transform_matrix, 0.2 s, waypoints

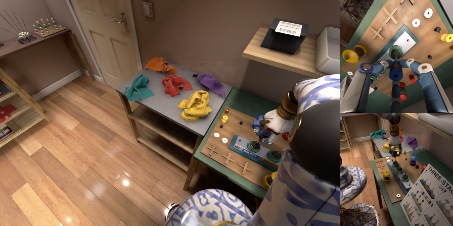R 468 27 152, 0 0 -100, 97 23 0, 20, tips 0 -18 146, 15 9 146, -17 9 146. Base. Camera 4 192 682, 53 34 -78, 54 -84 0
matrix: -0.227 0.974 0.003 0.468 0.974 0.227 -0.003 0.027 -0.004 0.002 -1.000 0.152; gripper: 0.020; thumb: 0.000 -0.018 0.146; index: 0.015 0.009 0.146; middle: -0.017 0.009 0.146
base: 0.000 0.000 0.000

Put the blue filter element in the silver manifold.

matrix: -0.227 0.974 -0.005 0.468 0.974 0.227 -0.008 0.026 -0.007 -0.006 -1.000 0.147; gripper: 0.005; thumb: 0.000 -0.009 0.142; index: 0.003 0.002 0.140; middle: -0.003 0.002 0.140
